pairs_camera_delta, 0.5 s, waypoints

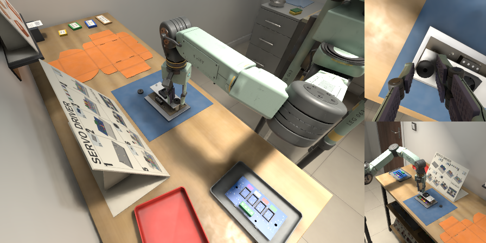R -20 -86 683, -2 62 78, -92 -31 23, 33. Base. Camera 564, 1 -62 -78

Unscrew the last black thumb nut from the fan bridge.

position x=+0 y=+1 z=-1 rotation rx=-1.0 ry=+39.0 rz=+49.2
